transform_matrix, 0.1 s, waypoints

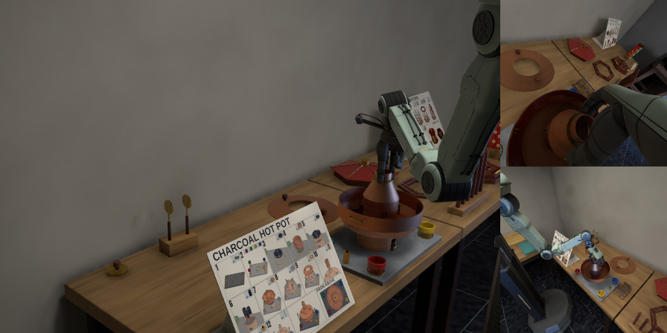R 578 -170 254, -14 18 -97, 58 -79 -23, 83, tips 19 6 148, 30 108 150, 8 107 150, -13 49 75. Base. Camera -686 999 872, 83 -45 -34, -47 -88 2
matrix: 0.806 0.576 -0.139 0.578 0.592 -0.785 0.180 -0.170 -0.005 -0.228 -0.974 0.254; gripper: 0.083; thumb: 0.019 0.006 0.148; index: 0.030 0.108 0.150; middle: 0.008 0.107 0.150; ring: -0.013 0.049 0.075
base: 0.000 0.000 0.000

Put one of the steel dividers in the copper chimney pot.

matrix: 0.806 0.576 -0.138 0.578 0.592 -0.785 0.180 -0.170 -0.005 -0.227 -0.974 0.258; gripper: 0.081; thumb: 0.019 0.007 0.149; index: 0.031 0.106 0.150; middle: 0.009 0.105 0.150; ring: -0.013 0.049 0.078
base: -0.001 0.000 0.001
